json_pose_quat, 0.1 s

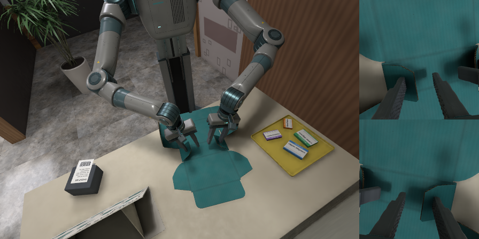R 663 -57 57, 0 25 -97, 0 -97 -25, 50. L 662 60 57, -1 -25 -97, 0 -97 25, 51. Base. Camera 1138 -107 790, -67 3 -74, 20 97 -14
{"right": {"position": [0.663, -0.057, 0.057], "rotation": [0.128, -0.992, -0.001, 0.001], "gripper": 0.050}, "left": {"position": [0.662, 0.060, 0.057], "rotation": [0.128, 0.992, -0.001, -0.003], "gripper": 0.051}, "base": [0.000, 0.000, 0.000]}

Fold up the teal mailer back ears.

{"right": {"position": [0.663, -0.046, 0.034], "rotation": [0.182, -0.983, -0.001, 0.001]}, "left": {"position": [0.662, 0.049, 0.034], "rotation": [0.183, 0.983, 0.000, -0.001]}}
